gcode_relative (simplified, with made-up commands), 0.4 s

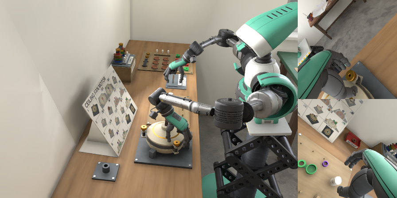R 442 -209 151, 0 1 -100, 100 1 0, 55, tips 15 12 124, 23 82 125, 6 82 125, -10 40 66, -22 39 60. L 412 272 102, 0 1 -100, 97 -26 0, 52, tips 15 -13 124, 23 -80 125, 6 -80 125, -10 -41 62, -22 -39 57. Base. Camera 456 1283 926, 7 -85 -52, -99 -10 3

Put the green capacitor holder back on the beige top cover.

T1 G91 G1 X2.7 Y19.2 Z-9.5 A0.0 B0.0 C0.0 S55.1
T2 G91 G1 X1.2 Y3.2 Z25.6 A0.0 B0.0 C1.0 S51.9
T2 M100 (ring) 0.0 -0.1 2.7
T2 M100 (little) 0.6 0.1 2.0
